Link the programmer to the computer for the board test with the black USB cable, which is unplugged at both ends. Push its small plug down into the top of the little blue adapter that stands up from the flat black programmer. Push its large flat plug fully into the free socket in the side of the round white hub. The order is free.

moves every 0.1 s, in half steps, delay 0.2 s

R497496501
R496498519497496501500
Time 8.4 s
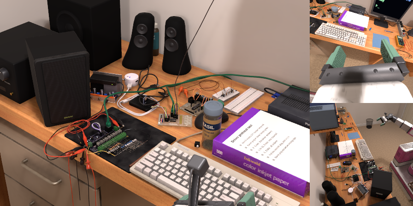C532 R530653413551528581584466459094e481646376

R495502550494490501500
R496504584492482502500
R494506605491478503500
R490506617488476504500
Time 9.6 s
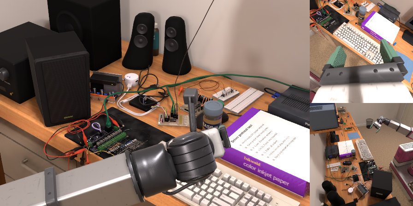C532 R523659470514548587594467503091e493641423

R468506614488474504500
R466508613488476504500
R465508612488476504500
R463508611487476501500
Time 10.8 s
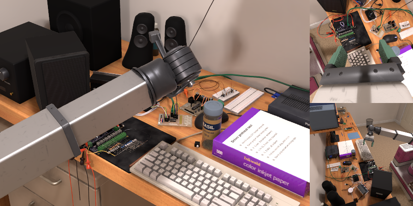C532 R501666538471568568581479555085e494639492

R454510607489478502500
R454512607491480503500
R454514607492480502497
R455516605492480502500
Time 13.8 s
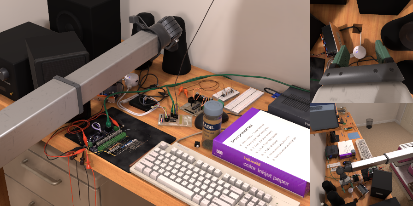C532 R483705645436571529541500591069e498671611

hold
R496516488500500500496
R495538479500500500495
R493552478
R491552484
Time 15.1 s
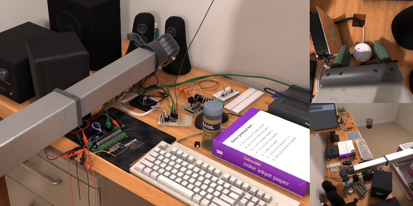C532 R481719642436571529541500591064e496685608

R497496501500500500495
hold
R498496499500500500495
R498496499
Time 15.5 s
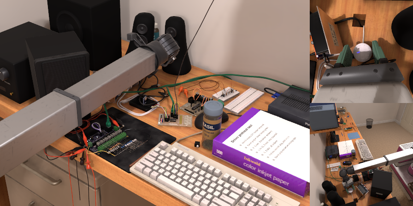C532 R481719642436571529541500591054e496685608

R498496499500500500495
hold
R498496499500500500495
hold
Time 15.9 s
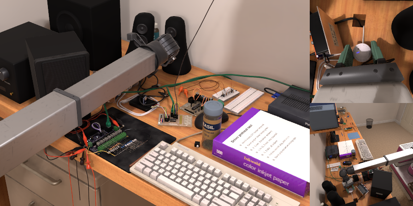C532 R481719642436571529541500591049e496685608

hold
R501496498500510500500
R507496497500518500500
R511496495500526500500
R513496495500532500500
R515496493500536500500
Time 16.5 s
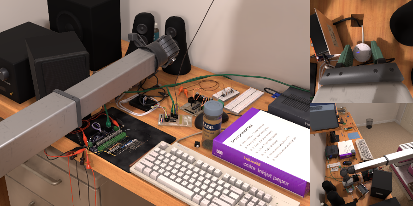C532 R482719642439571536551500586049e496685604

R515496493500536500500
R515494493500536500500
R515494493498534499500
R515496493499532497500
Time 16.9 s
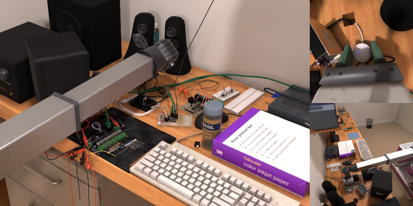C532 R486719640449570550570500571049e494685597

R513496495501530498500
R509496494500526500500
R508496496500520500500
R504496498500512500500
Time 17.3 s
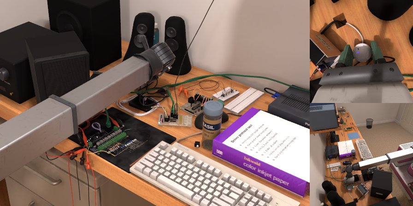C532 R489719639461571559584500555049e491685591

hold
hold
hold
hold
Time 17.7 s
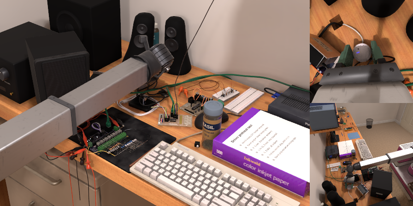C532 R489719639464571561586500550049e491685590

hold
hold
R498496499500500500515
hold
hold
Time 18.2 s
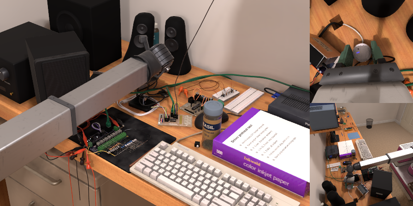C532 R489719639464571561586500550049e491685590

hold
R499486497
R499468494
R504452491499494494500
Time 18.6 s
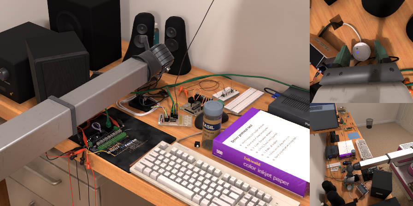C532 R489719639464571561586500551064e491684590

R508442488498486489500
R513452487494472481495
R515476489490458472500
R517494492489450466500
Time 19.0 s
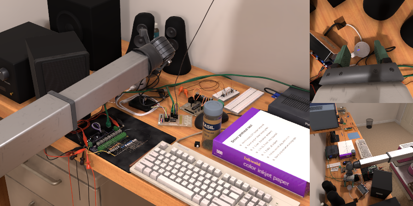C532 R491710637464573558583497556064e493674590

R517500492490446464495
R518500491488446465500
R518500491488446465495
R520500492489446463500
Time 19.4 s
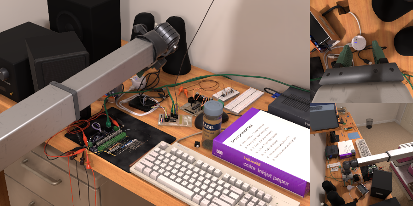C532 R495709635465585540556485581054e496669597

R520500492489446463495
R523500491489446463500
R523500491489446463495
R523500491489446463500
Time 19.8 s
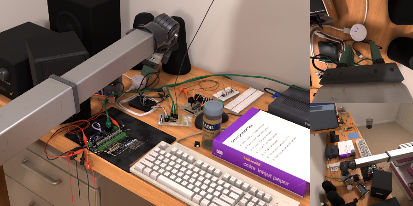C532 R499710634476595521518483597044e494665604

R522498493489446463495
R522500496489448466500
R519504496489450466495
R515514496491462474500
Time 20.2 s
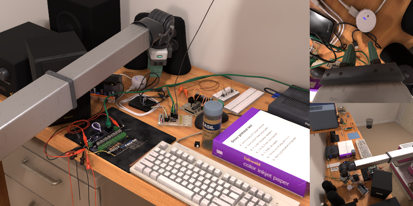C532 R504711632496600509477491597034e490664608

R507522497496480485495
R503522499
R500512500501500498497
hold
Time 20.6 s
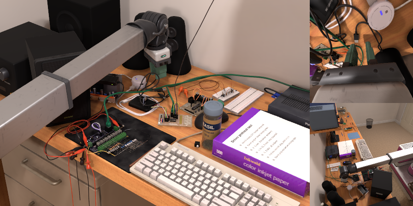C532 R507715632509599505455500589024e487668609

hold
hold
R495502497500508500500
R491510496500516500500
R489516495500524500500
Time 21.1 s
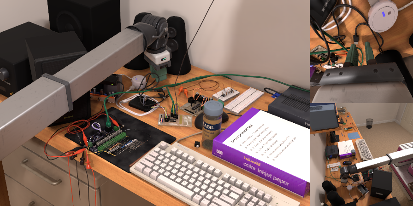C532 R507716632510599505455500590021e487669609

R487520494500526500500
R490520490500524500500
R492518487500520500500
R497516483500512500500
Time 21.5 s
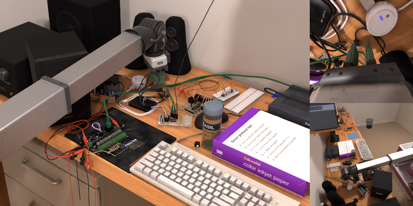C532 R505720631510599503471500596021e485674609

R500514483
R501514488
R499512494
hold
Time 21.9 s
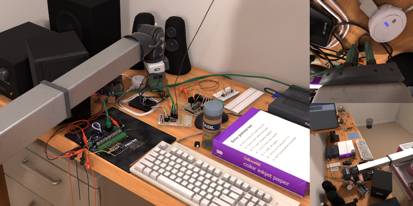C532 R505724628510599503478500597021e485677606

hold
R500496500500500500479
hold
hold
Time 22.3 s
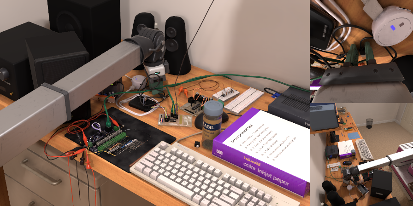C532 R505726628510599503477500597021e485678606

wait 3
R497484501
R498472499500496500500
R498464499500478500500
R500468500500458500500
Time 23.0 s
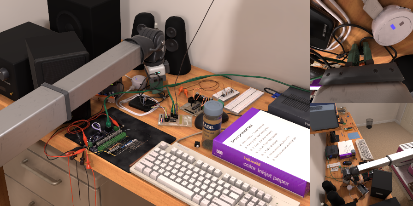C532 R505725628510599503477500597015e485676606

R500476500500440500500
R500486500500432500500
R498490499500428500500
R498490499500428500500
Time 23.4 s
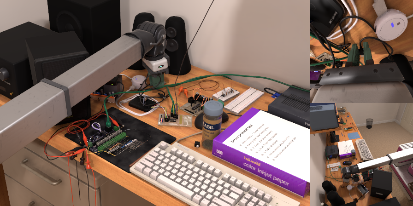C532 R506720628509599505448500585015e486672604

R500490500500428500500
R500492500500428500500
R501492503500426500500
R501492506501426498500
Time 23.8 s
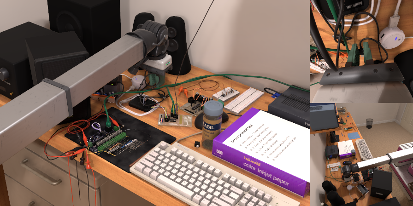C532 R506719628505599509413500550015e488671603

R503494509500428500500
R503496509500428500500
R503496509500428500500
R503494509500426500500
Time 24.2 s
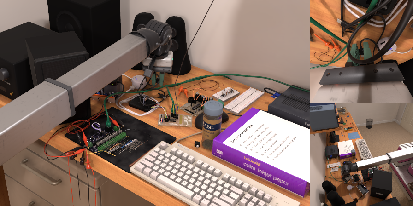C532 R507718629500599510400500501015e491671604

R503494509500426500500
R503496509500428500500
R499496512500428500500
R497496515500428500500
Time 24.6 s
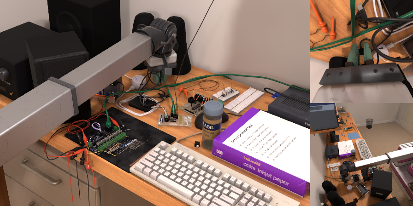C532 R507718631495599509413500451015e495671607

R498496518500426500500
R498498518500426500500
R498498518500428500500
R495498518500428500500
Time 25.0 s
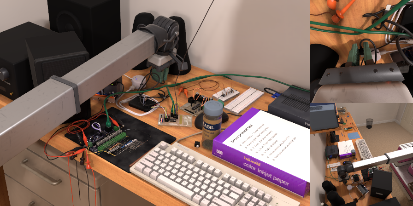C532 R508718634491599505448500415015e497671612

R496498517500430500500
R496498517500436500500
R495502511501454498500
R492508504501474498500
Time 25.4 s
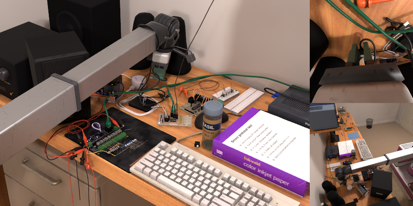C532 R507719638489599500494499400015e497671618

R493506500501490498500
hold
hold
R498496499500500500500
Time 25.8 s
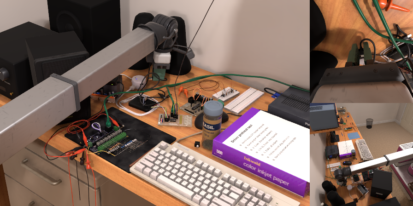C532 R506720639490600499512500401015e495673619

hold
hold
R497494498500496500500
R494490498500494500500
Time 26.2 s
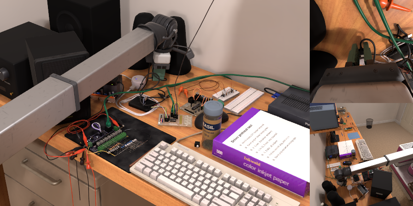C532 R506720639490600499512500401015e495673619

R491492499498494499500
R488500499
R490508500
R493510503
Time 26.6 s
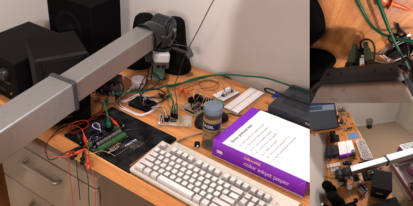C532 R505720639491600498515499401015e494673619

R498512503
R499512502
R497510501
R497506501
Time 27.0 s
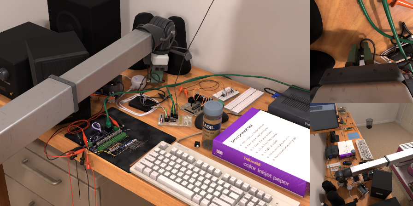C532 R504723639491600498515499401015e494675620

hold
hold
hold
R497496501500498500500
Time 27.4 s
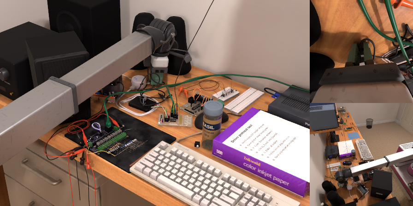C532 R504724639491600498515499401015e494677620

hold
R497496501498498499500
hold
hold
hold
